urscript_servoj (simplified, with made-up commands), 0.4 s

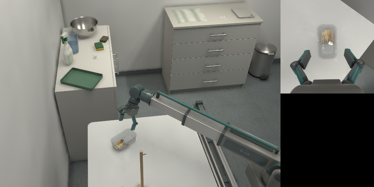R joints 39 97 187 187 21 -90 -73, 767 -466 97, 31 22 -92, 58 -82 0, 96. Torso joints 518. Base. Camera 840 807 1388, -9 -77 -64, -99 12 0
servoj([0.6738, 1.6898, 0.187, 0.187, 0.3745, -1.5747, -1.2661])
rq_move(0)
set_torso([0.518])
set_base([0.000, 0.000, 0.0000])

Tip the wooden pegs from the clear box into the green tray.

servoj([0.7159, 1.6546, 0.180, 0.180, 0.3767, -1.5591, -1.3188])
set_base([0.000, 0.000, 0.0001])
